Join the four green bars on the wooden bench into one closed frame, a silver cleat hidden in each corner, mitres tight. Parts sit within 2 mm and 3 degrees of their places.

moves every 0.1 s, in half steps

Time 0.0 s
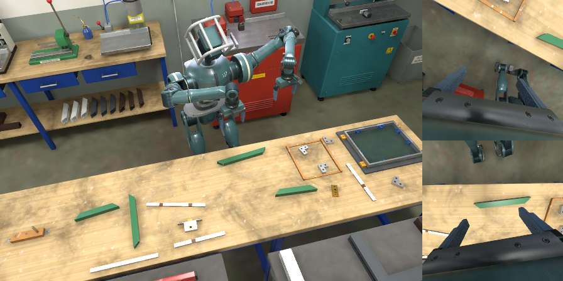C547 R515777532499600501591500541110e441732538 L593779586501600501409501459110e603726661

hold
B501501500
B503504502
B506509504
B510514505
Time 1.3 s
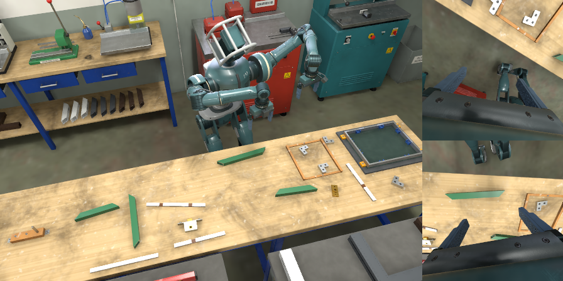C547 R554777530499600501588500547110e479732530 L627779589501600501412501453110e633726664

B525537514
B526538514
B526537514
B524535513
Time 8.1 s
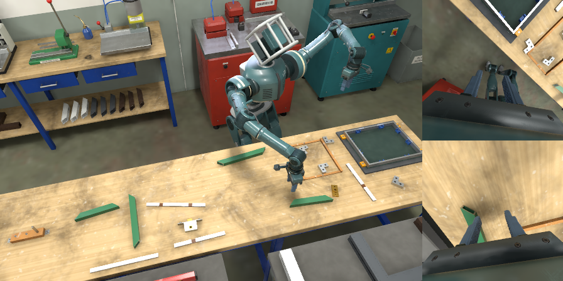C547 R584822464500600500488500599052e530752514 L681779597492599492424489436045e679728677

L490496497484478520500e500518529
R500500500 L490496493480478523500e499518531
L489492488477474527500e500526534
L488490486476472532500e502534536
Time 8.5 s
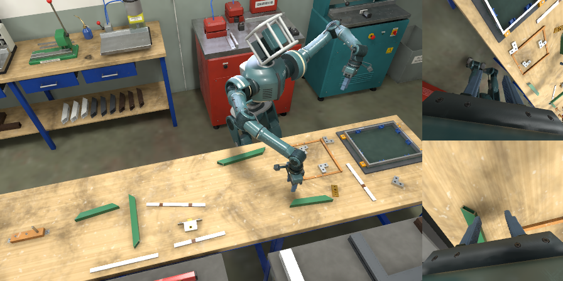C547 R584823464500600500488500599052e530752514 L679777595476593471444463426045e680733685

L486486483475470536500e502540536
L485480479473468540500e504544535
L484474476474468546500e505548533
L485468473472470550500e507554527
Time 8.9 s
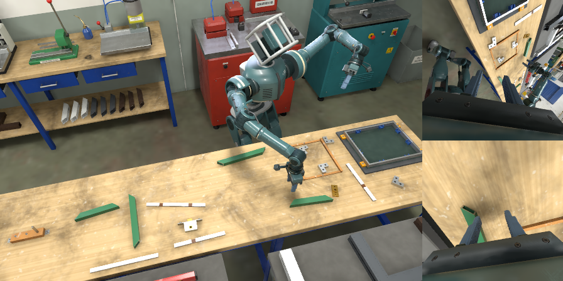C547 R584822464500600500488500599052e530752514 L676773592461577449474438426045e680742692

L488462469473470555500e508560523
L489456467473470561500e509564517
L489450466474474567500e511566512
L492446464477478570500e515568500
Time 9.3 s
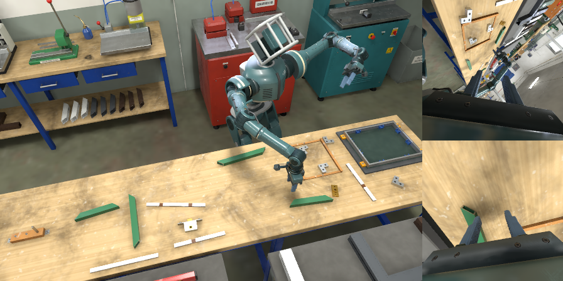C547 R584822464500600500488500599052e530752514 L674763584447537424530424443045e682756696

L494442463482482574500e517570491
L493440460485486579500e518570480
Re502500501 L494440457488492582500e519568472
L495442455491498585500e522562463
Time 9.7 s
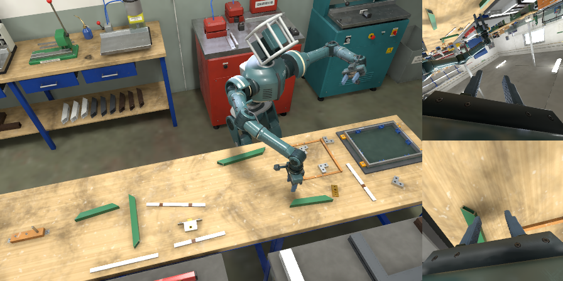C547 R584822465500600500488500599052e530752514 L673750575446495416574450455045e686771692

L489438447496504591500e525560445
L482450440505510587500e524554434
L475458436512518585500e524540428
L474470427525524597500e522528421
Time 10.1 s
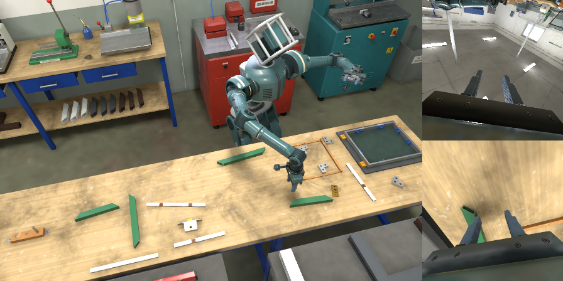C547 R584822464500600500488500599052e530752514 L669741563452466419586501449045e692782678

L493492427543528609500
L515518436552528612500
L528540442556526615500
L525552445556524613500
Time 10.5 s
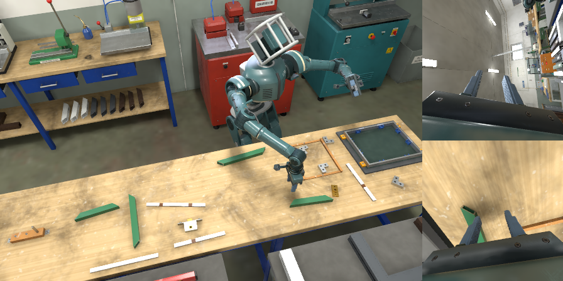C547 R584822464500600500488500599052e530752514 L671746546472463412529585455045e694787667

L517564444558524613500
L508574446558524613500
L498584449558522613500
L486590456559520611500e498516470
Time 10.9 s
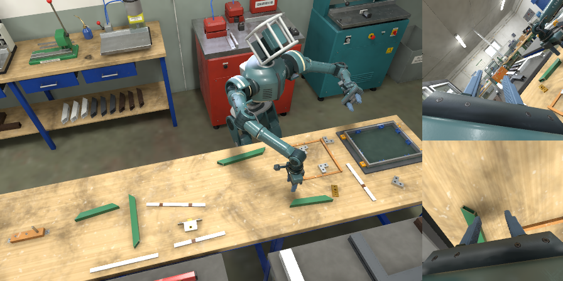C547 R584822464500600500488500599052e530752514 L672764535482484403443582497045e694790660

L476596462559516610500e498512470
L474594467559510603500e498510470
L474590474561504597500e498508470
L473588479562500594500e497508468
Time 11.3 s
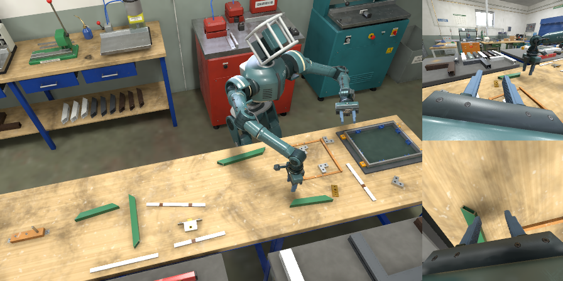C547 R584822464500600500488500599052e530752514 L667782529480509402405523521045e693792654

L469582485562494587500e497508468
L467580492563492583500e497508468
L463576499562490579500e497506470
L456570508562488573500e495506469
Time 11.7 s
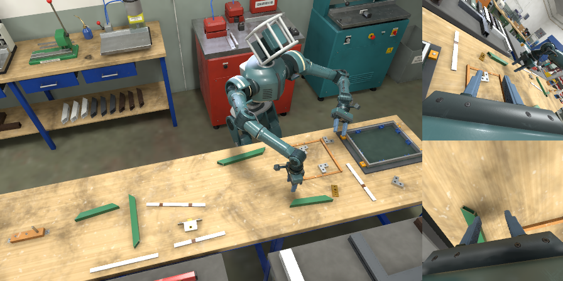C547 R584823464500600500488500599052e530752514 L659800528472538412412453508045e692794647

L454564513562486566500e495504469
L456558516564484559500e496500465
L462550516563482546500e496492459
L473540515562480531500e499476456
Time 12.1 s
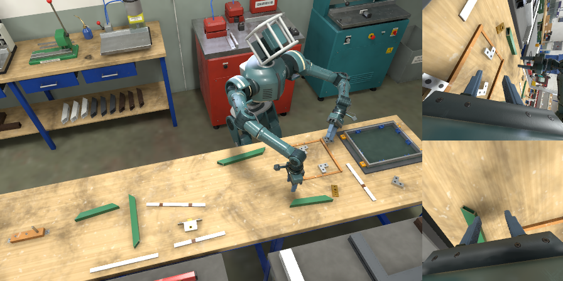C547 R584822464500600500488500599052e530752514 L649813531461561431443425467045e691794639

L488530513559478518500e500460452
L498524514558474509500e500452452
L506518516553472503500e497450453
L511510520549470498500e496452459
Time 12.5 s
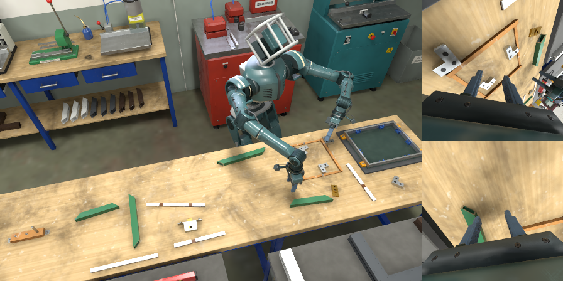C547 R584823464500600500488500599052e530752514 L649818536467584457462447424045e691784629

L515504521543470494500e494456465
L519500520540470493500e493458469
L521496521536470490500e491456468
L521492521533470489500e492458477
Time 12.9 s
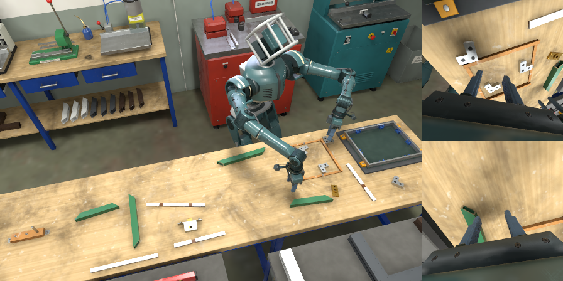C547 R584823464500600500488500599052e530752514 L653817540481596478480474406045e689775622

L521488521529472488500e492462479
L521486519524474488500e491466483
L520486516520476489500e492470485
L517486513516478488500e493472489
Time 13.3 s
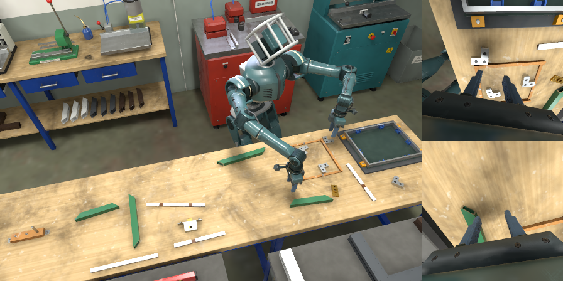C547 R584822464500600500488500599052e530752514 L657814544492599492498492400045e688767618

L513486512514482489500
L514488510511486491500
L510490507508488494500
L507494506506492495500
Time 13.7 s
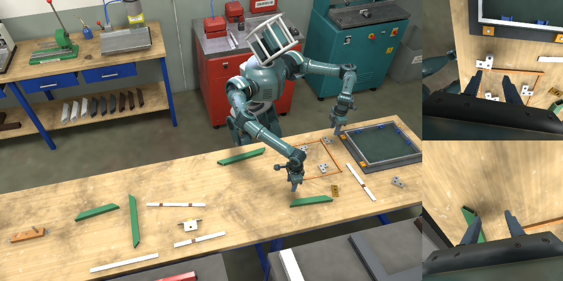C547 R584822464500600500488500599052e530752514 L660811546499600499509499400045e686763616

L503498503503496497500
hold
hold
R484500497500502500500 L488502492500504500500
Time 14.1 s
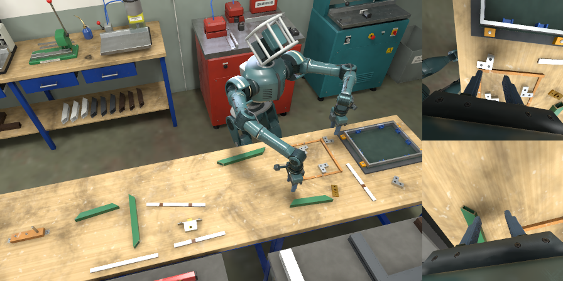C547 R584822464500600500488500599052e530752514 L660811547500600500509500400045e686763616

R463500491500506500500e466506496 L471506479500508500500
R434500484501512498500e443510494 L449512462500514500500
R412502480501516498500 L431518450500520500500
R401500477500520500500 L419522442500522500500
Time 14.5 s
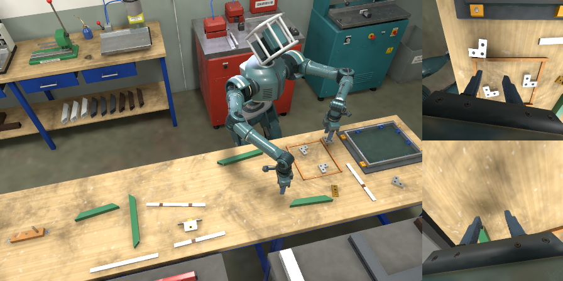C547 R568823461501600500498500600052e518753514 L648814537500600501497501400045e680764606

R399500476500520500500 L416522439498524499500e439504432
R395500475500520500500 L416522437498524501500
R394500477500520500500e434516512 L418520440499522502500
R396498477500520500500 L421520443500522500500
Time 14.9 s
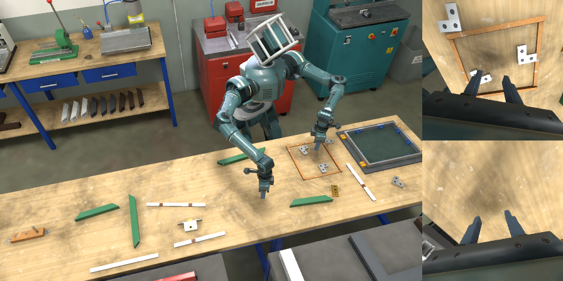C547 R545822456501600500514500599052e503755516 L630819524499600500480500402045e665765592

R394502477500520500500 L426522447498522499500
R399502476501518502500 L444516458498516499500
R406500478501518502500 L464510473498510499500
R429500485500514500500 L483504487
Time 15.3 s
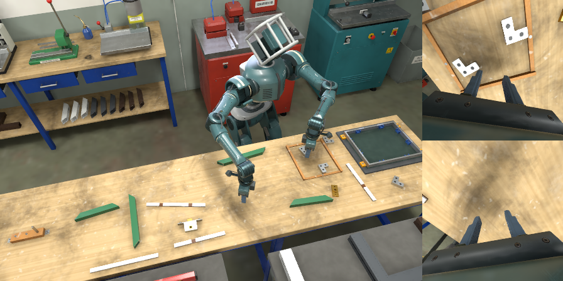C547 R523823451500600500527500596052e494758519 L619822516500600500469500405045e651767583

R453500490500508500500
R479500494
hold
R502500501
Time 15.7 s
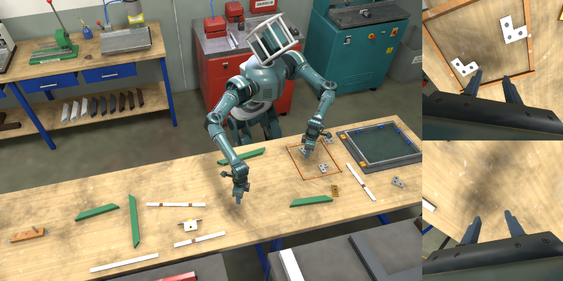C547 R519823450500600500529499596052e492759520 L619822515500600500469500405045e650768583

hold
B500500501
B500500509
B500501523
B500502539
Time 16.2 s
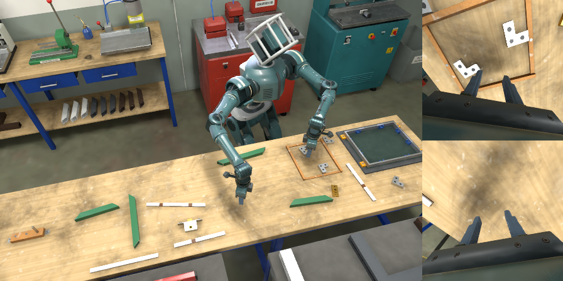C547 R525823449500600500526499597052e495759517 L622822517500600499472500404045e652768586

B500503552
B501503562
B501504566
B500504568
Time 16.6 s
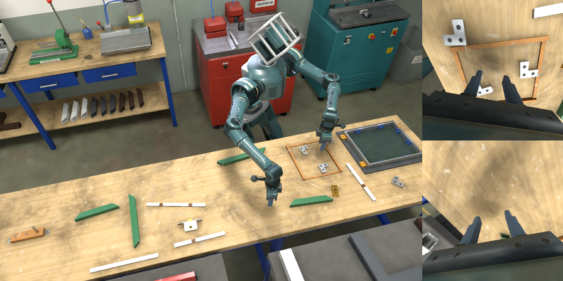C547 R555823446500600500511499599052e519759507 L641822528500600499487499401045e660768603

B500503565
B500503558
B501503546
B501502533
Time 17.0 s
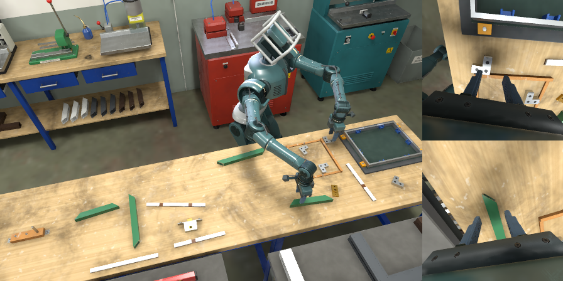C547 R594823449500600501490499600052e543759502 L662822547500600499508499400045e665768621

B500500517
hold
hold
hold
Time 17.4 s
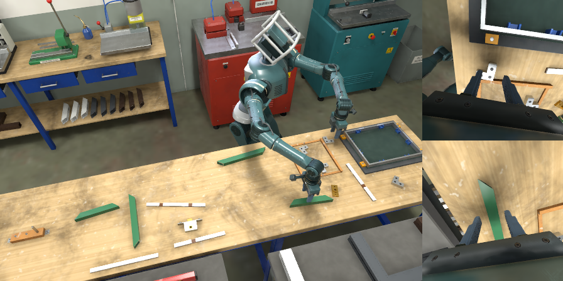C547 R600823449500600500488500599052e547759502 L664822550500600499511499401045e665768624

hold
hold
hold
R498518499 L500520500
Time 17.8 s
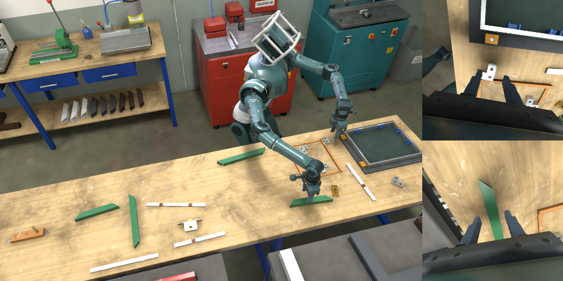C547 R600823450500600500488500599052e547759502 L664822550500600499511499401045e665768624

R497538497 L502540501
R497558497 L502560501
R499564498 L500566500
R499548498498500499500 L500550500
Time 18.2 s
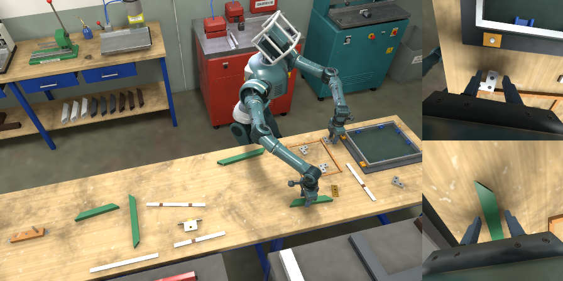C547 R599834449500600501488499599052e548763501 L664834550500600500511500401045e665774624

R500526500 L500528500
R499510502 L500512500
L500504500
hold
hold
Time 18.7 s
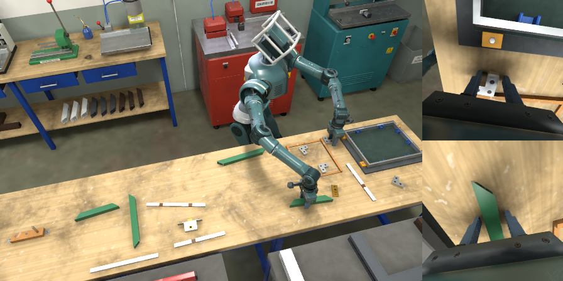C547 R599837449500600500488500599052e547764501 L664838550501600500511500401045e665776624

R500500500500500500460 L500500500502500501460
R500500500500500500460 L500500500502500501460
R501500498500500500460 L500500500500500500460
R500500500500500500460 L500498500500500500467
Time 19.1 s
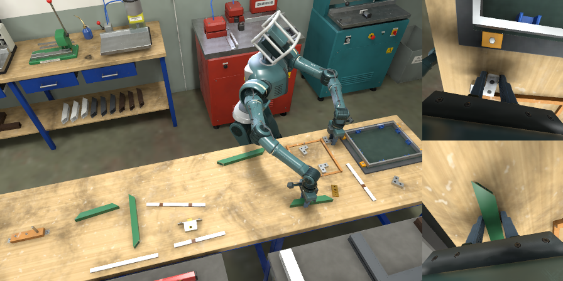C547 R599837449500600500488500599031e548764501 L664838550500600500511500401024e665776624

hold
R500500500
L500500500
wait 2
R500486500 L500486500
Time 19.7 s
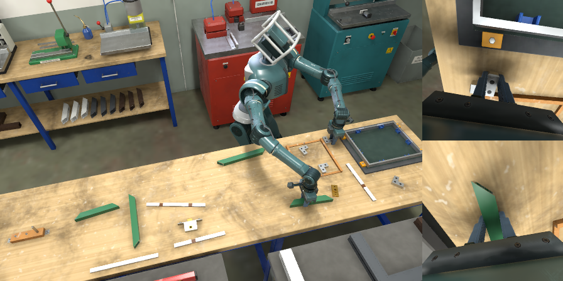C547 R599837449500600500488500599030e548764501 L664838550500600501511501401022e665776624

R500468500 L500468500
R501444502 L499446502500502500500
R503428509500498500500 L499434504500508500500e507460504
R517432528500492500500 L500440508500528500500
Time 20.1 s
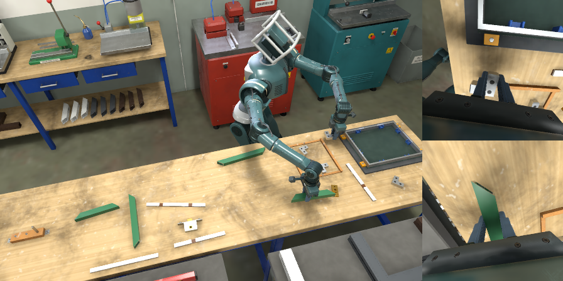C547 R599827450500600500487500599030e546760501 L664827550500600500508500400022e666771624

R531448549500484500500 L498454512500548500500
R544470569500478500500 L497474518500566500500
R554484585500474500500 L496486520499580498500
R556494592500472500500 L496492522499586498500e515490519
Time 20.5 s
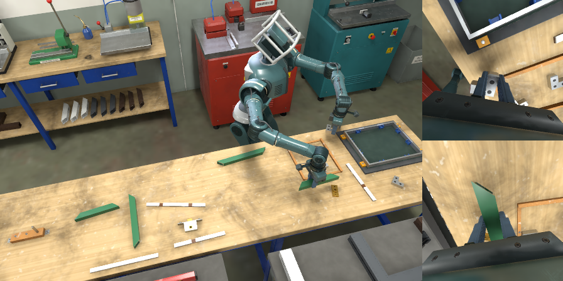C547 R610819467500600499469501595030e544757502 L664820554500600500453500412022e668768628

R559496595501470498500e516486503 L496494522501588498500
R558498592502470501500e526482504 L498494522501588498500
R558498592502470501500e534482504 L496496522501588498500
R557502594500470500500 L496500522501588498500
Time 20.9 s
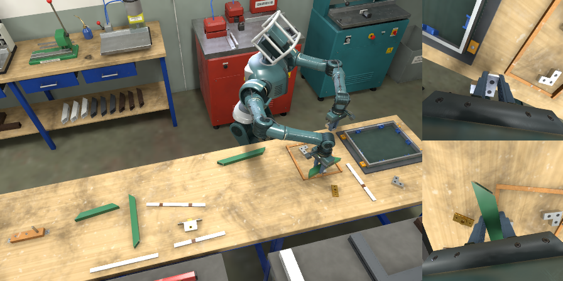C547 R623819487500600500448500585030e550753503 L663819559500600500408500460022e671766632

R558500592501472498500 L496500522501588498500
R558500592502472499500 L496498522501588498500
R558498592500470500500 L496500522501588498500
R557498594500470500500 L496500520501588498500
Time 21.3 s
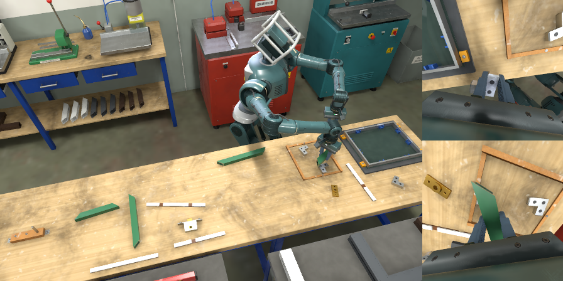C547 R636819508500600499430500572030e561751504 L662819563500600500403500526022e674767636

R557500594500472500500e565486519 L496500520501588498500e509498517
R557502590501472498500e566486524 L496500522501588498500e513496519
R553500582501474498500 L496500522501588498500e510496522
R539500564502480501500 L496500522501588498500
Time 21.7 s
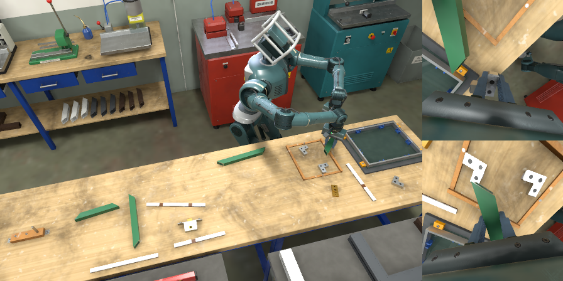C547 R648819527500600500417500556030e575749509 L661819568500600500441500581022e676767640

R525500541502486501500 L496500520501586498500
R511500518 L496500520501584498500
R503500505 L496502520501580498500
L497502516500562500500
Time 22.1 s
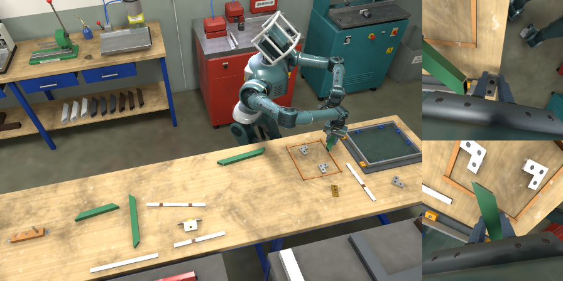C547 R650819531500600500415500552030e580749511 L660820572500600500492500600022e678768643

L499500510500540500500
L499498504500520500500
Le500492500
L500500500
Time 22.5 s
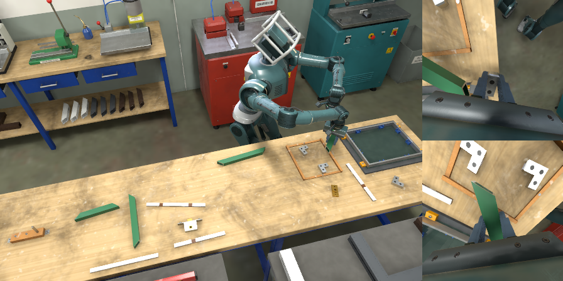C547 R650819530500600500415500552030e580749511 L660820573500600500512500599022e679768645

hold
hold
R500498500
B500500497
B500500490
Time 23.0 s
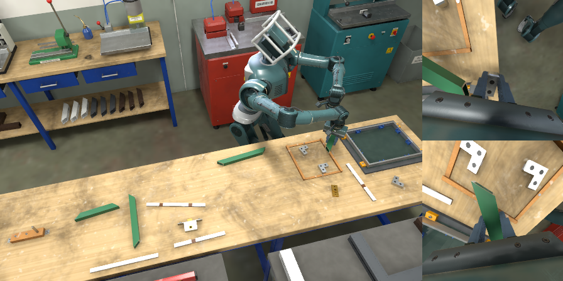C547 R650819530500600500415500553030e579749511 L660820573499600500512500599022e679768644

B500500479
B500500467
B500499457
B500499448
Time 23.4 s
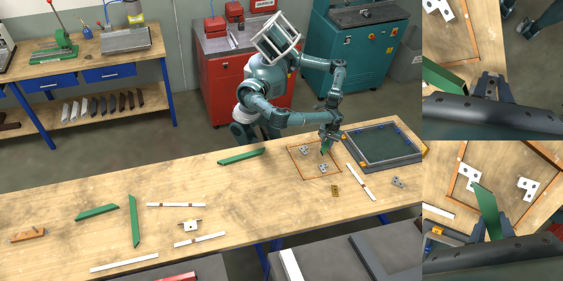C547 R642819524500600500419500559030e568749510 L655820566499600500519500598022e679768634

B500499441
B500500434
B500500428
L500500500498500499500 B500499425
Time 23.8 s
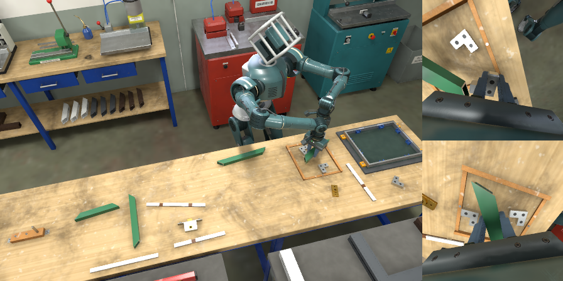C547 R616819510500600500434500575030e543749512 L638820548500600500540500592022e677768611

B501499424
B501499423
B500500425
B500500427
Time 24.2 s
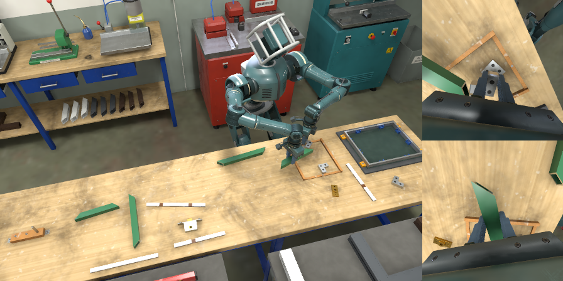C547 R586819502500600500453500588030e515749521 L616820534500600500560500580022e669768586

B500499433
B500499440
B500499448
B500500456
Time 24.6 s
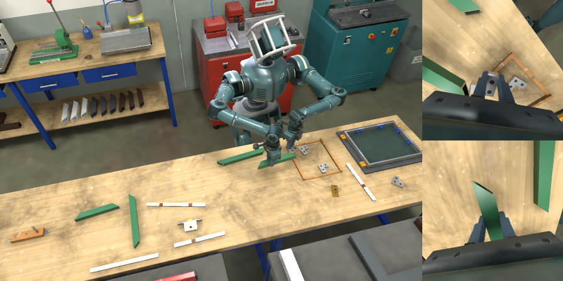C547 R560819500500600500471500596030e495749532 L596820526500600500574500567022e657768567

B500500466
B500500476
B500500487
hold
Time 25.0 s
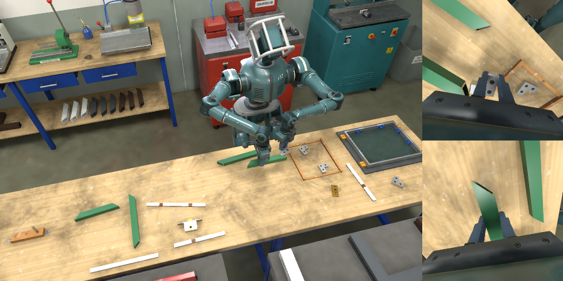C547 R550819501500600500479500598030e487749538 L587820524500600500579500561022e652768560

hold
hold
hold
hold
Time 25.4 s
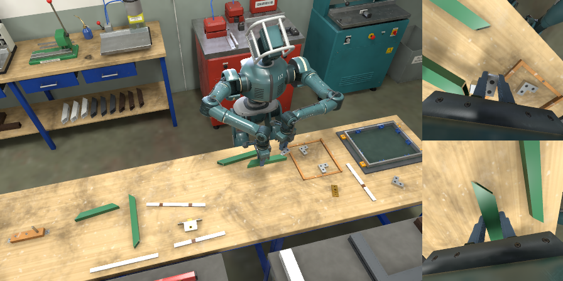C547 R550819501500600500478500598030e487749538 L587820524500600500579500561022e652768560

R500514500 L500514500
R500532500 L498534501
R499556502 L498556501
R499572502 L498570501
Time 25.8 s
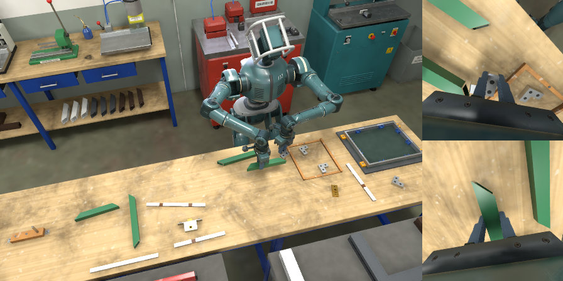C547 R550829501500600500479500598030e487752537 L587829524500600500579500561022e652772560

R499566502 L498562499
R500546500 L498546499
R500524500 L500526500
R500512500 L500512500
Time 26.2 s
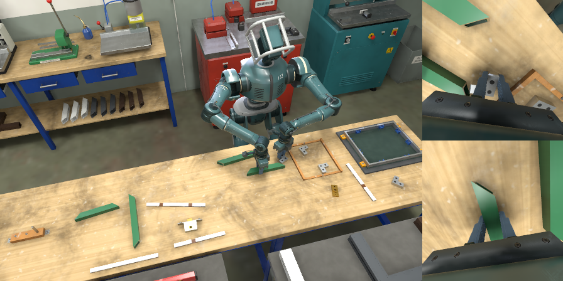C547 R550837501501600500478500598030e488757536 L587838524500600500579500561022e652777560

R500504500499500502500
hold
hold
L512498495501498496500
L520494489502496494500
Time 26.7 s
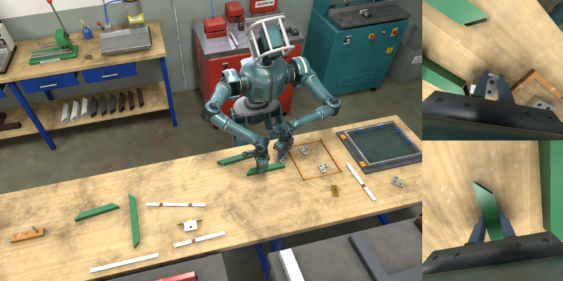C547 R550837501500600500478500598030e488757536 L587838524500600500579500561022e652777560

L510494486
L495498490
L490498493
L492498493
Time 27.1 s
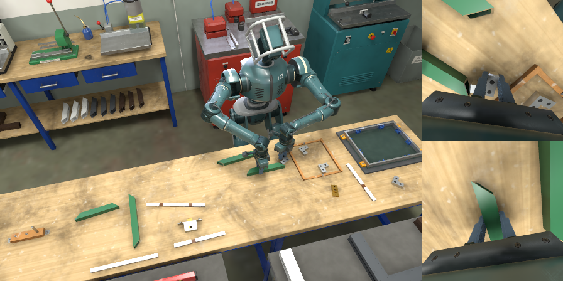C547 R550837501500600500478500598030e488757536 L588837522503600501578498562022e650777560

L494500492500502500500
L497500491500506500500
L503500490498518499500
L509498490498530499500
